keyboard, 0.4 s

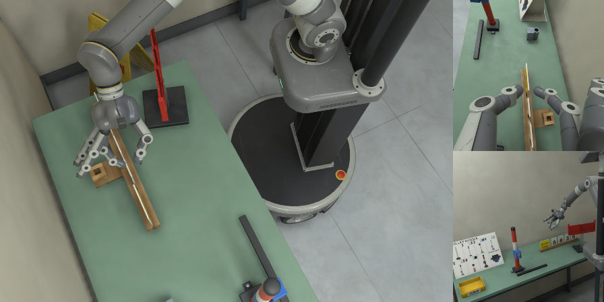R -228 1074 443, 14 78 -60, -94 -8 -32, 19, tips 0 -22 176, 30 120 162, 0 20 178, -30 124 157. Base. Camera 1310, 2 92 40, 100 -2 0

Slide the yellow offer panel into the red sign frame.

> d14 f63 s58 q4 index 0 4 -4
